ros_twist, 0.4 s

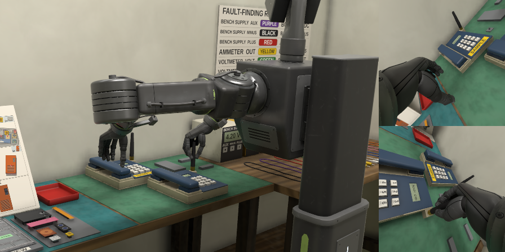R 425 -28 81, 0 0 -100, 76 65 0, 5, tips 12 31 104, 21 47 106, 6 50 105, -8 34 49, -18 34 44. L 425 289 118, 0 0 -100, -99 17 0, 60, tips 12 -3 105, 17 -75 105, 4 -76 106, -11 -76 102, -22 -76 91. Base. Camera -717 1120 526, 70 -68 -21, -69 -72 5

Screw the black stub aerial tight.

right_twist: {linear: {x: -0.003, y: 0.012, z: -0.002}, angular: {x: 0.01, y: 0.03, z: -1.38}}
right_gripper: {position: 0.000}
right_thumb: {thumb_x: 0.003, thumb_y: -0.002, thumb_z: 0.000}
right_index: {index_x: 0.000, index_y: 0.000, index_z: 0.000}
right_middle: {middle_x: 0.000, middle_y: 0.000, middle_z: 0.000}
right_ring: {ring_x: -0.002, ring_y: 0.002, ring_z: -0.002}
right_little: {little_x: -0.001, little_y: 0.002, little_z: -0.002}
left_twist: {linear: {x: 0.000, y: -0.001, z: 0.000}, angular: {x: 0.00, y: 0.00, z: 0.00}}
left_gripper: {position: 0.061}
left_thumb: {thumb_x: 0.000, thumb_y: 0.000, thumb_z: 0.000}
left_index: {index_x: 0.000, index_y: 0.000, index_z: 0.000}
left_middle: {middle_x: 0.000, middle_y: 0.000, middle_z: 0.000}
left_ring: {ring_x: 0.000, ring_y: 0.000, ring_z: 0.000}
left_little: {little_x: 0.000, little_y: 0.000, little_z: 0.000}
cmd_vel: {linear: {x: 0.000, y: 0.000}, angular: {z: 0.000}}
